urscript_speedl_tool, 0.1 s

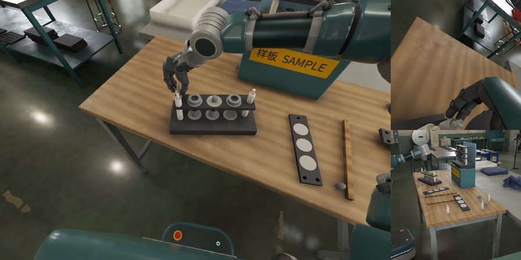R -55 372 400, 2 100 -1, -76 2 65, 18, tips 15 28 124, 24 61 126, 6 62 125, -10 43 56, -22 42 51. Base. Camera 504, 0 84 55, 100 0 0

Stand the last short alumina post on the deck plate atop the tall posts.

speedl(in_tool([-0.016, -0.029, -0.143, 0.00, 0.00, 0.00]), a=5)
rq_move(148)
set_thumb([0.000, -0.054, 0.000])
set_index([0.000, 0.057, 0.000])
set_middle([0.000, 0.055, -0.003])
set_ring([0.000, -0.006, 0.026])
set_little([0.005, -0.006, 0.021])
set_base([0.000, 0.000, 0.00])
